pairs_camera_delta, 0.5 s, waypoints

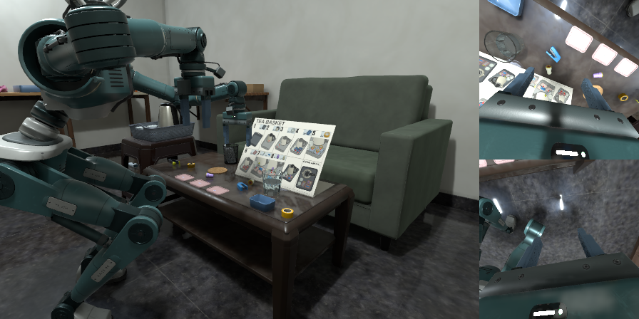R -120 -102 737, 1 96 26, 78 16 -61, 70. L -9 -71 1086, 1 96 27, -86 -13 50, 92. Base. Camera 817, -1 -96 -26

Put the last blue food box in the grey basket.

base forward=+20 left=-30 turn_left=-5.6
